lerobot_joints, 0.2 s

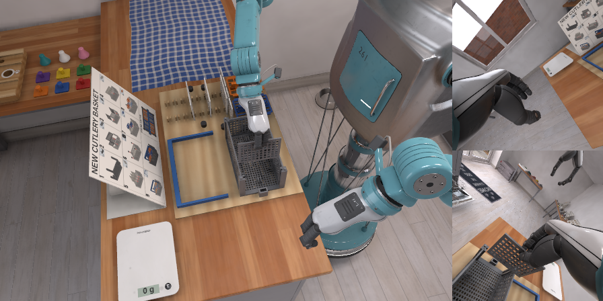R joints 91 18 -97 84 102 -42 -18, 470 60 246, 2 9 -100, 19 98 9, 0, tips 15 39 124, 21 52 125, 4 53 125. L joints 88 73 -63 105 76 -81 30, 480 391 392, 0 0 -100, -100 1 0, 40, tips 15 -19 124, 21 -74 125, 4 -74 125. Torso joints 491. Base. Camera 706 564 1027, -15 -54 -83, -94 34 -5
{"right_j1.pos": 91.0, "right_j2.pos": 17.6, "right_j3.pos": -96.9, "right_j4.pos": 84.4, "right_j5.pos": 102.2, "right_j6.pos": -42.0, "right_j7.pos": -17.9, "right_grip.pos": 0, "right_thumb_x.pos": 15.4, "right_thumb_y.pos": 38.9, "right_thumb_z.pos": 123.6, "right_index_x.pos": 21.2, "right_index_y.pos": 52.4, "right_index_z.pos": 124.9, "right_middle_x.pos": 4.3, "right_middle_y.pos": 52.7, "right_middle_z.pos": 125.1, "left_j1.pos": 87.9, "left_j2.pos": 72.7, "left_j3.pos": -63.2, "left_j4.pos": 104.6, "left_j5.pos": 76.2, "left_j6.pos": -80.7, "left_j7.pos": 29.9, "left_grip.pos": 42, "left_thumb_x.pos": 14.8, "left_thumb_y.pos": -19.1, "left_thumb_z.pos": 124.2, "left_index_x.pos": 21.0, "left_index_y.pos": -73.9, "left_index_z.pos": 125.2, "left_middle_x.pos": 4.2, "left_middle_y.pos": -74.3, "left_middle_z.pos": 125.4, "t1.pos": 490.7, "forward.pos": 0.0, "left.pos": 0.0, "turn_left.pos": 0.0}

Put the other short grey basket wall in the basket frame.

{"right_j1.pos": 89.3, "right_j2.pos": 14.2, "right_j3.pos": -95.8, "right_j4.pos": 81.3, "right_j5.pos": 102.7, "right_j6.pos": -42.5, "right_j7.pos": -20.9, "right_grip.pos": 0, "right_thumb_x.pos": 17.4, "right_thumb_y.pos": 57.1, "right_thumb_z.pos": 116.2, "right_index_x.pos": 20.2, "right_index_y.pos": 41.1, "right_index_z.pos": 120.1, "right_middle_x.pos": 4.6, "right_middle_y.pos": 46.2, "right_middle_z.pos": 122.0, "left_j1.pos": 87.9, "left_j2.pos": 72.6, "left_j3.pos": -63.3, "left_j4.pos": 104.6, "left_j5.pos": 76.2, "left_j6.pos": -80.6, "left_j7.pos": 29.9, "left_grip.pos": 42, "left_thumb_x.pos": 14.6, "left_thumb_y.pos": -18.8, "left_thumb_z.pos": 124.0, "left_index_x.pos": 21.0, "left_index_y.pos": -74.1, "left_index_z.pos": 125.2, "left_middle_x.pos": 4.3, "left_middle_y.pos": -74.5, "left_middle_z.pos": 124.9, "t1.pos": 491.5, "forward.pos": 0.0, "left.pos": 0.0, "turn_left.pos": 0.0}
